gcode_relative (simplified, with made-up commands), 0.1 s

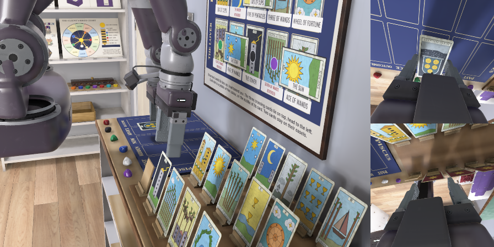R 334 -192 169, -12 0 -99, -2 -100 0, 76. L 424 203 72, 0 -1 -100, -2 -100 1, 70. Base. Camera 109 -901 481, 33 88 -34, 94 -34 2

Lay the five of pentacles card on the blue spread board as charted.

T1 G91 G1 X-1.1 Y-0.1 Z-4.7
T2 G91 G1 X0.0 Y-0.1 Z-8.9 A0.0 B0.0 C0.0 S69.0
